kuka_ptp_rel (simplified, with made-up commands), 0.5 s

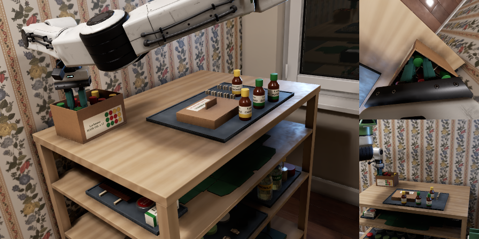R joints -53 72 79 64 -69 -91 31, 894 183 94, 0 0 -100, 64 76 0, 23. Torso joints 431. Base. Camera 50 644 412, 64 -67 -38, -74 -66 -8

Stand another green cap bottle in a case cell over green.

PTP_REL {A1 0.06, A2 0.06, A3 0.06, A4 -0.04, A5 0.13, A6 0.05, A7 0.01}
GRIP(37.7)
